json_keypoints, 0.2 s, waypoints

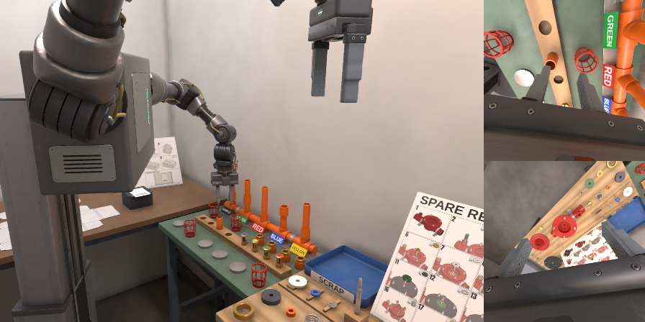R 461 -345 642, 0 0 -100, 0 100 0, 110. L 363 539 136, 0 1 -100, 99 11 0, 43. Base. Camera 268 -837 668, 12 96 -25, 99 -12 1
{"right": {"points": [461.1, -344.7, 761.6, 461.1, -409.7, 641.5, 461.1, -279.7, 641.6]}, "left": {"points": [363.8, 538.4, 256.4, 394.8, 542.7, 136.3, 332.2, 535.5, 136.5]}, "base": [0.0, 0.0, 0.000]}

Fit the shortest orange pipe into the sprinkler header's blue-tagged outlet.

{"right": {"points": [461.1, -344.5, 761.2, 461.0, -409.5, 641.2, 461.1, -279.5, 641.2]}, "left": {"points": [345.9, 523.4, 229.2, 377.5, 525.8, 109.2, 314.8, 520.4, 109.1]}, "base": [-0.1, 0.0, 0.000]}
